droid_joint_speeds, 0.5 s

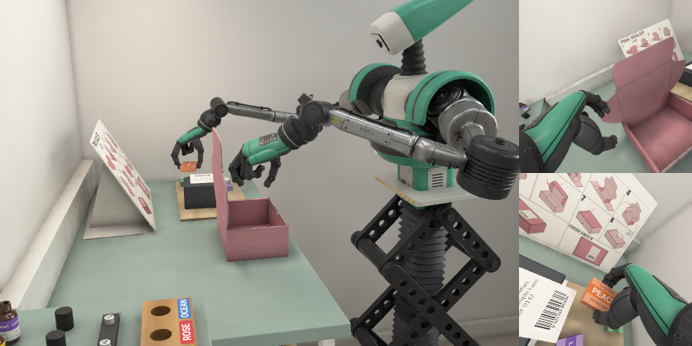R joints 53 54 -36 79 49 -67 23, 620 -419 965, 2 0 -100, 98 -19 2, 47, tips 15 14 124, 24 77 125, 7 77 125, -9 40 58, -21 40 53. L joints 50 73 -36 119 77 -56 38, 501 212 1074, 8 -38 -92, -98 16 -15, 44, tips 14 -18 124, 24 -76 125, 6 -76 125, -10 -40 67, -21 -39 60. Torso joints 285. Base. Camera 685 1295 1377, -17 -95 -25, -98 18 -1

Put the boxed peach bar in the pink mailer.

[0.10, 0.04, -0.04, 0.03, 0.05, -0.07, 0.01, 0.66, 0.000, 0.000, 0.000, 0.000, 0.000, 0.000, 0.000, 0.000, 0.000, -0.002, 0.002, -0.001, -0.001, 0.003, -0.004, 0.00, 0.00, 0.00, 0.00, 0.00, 0.00, 0.00, 0.54, 0.000, 0.000, 0.000, 0.000, 0.000, 0.000, 0.000, 0.000, 0.000, 0.000, 0.000, 0.000, 0.000, 0.000, 0.000, 0.000, 0.000, 0.000, 0.000]
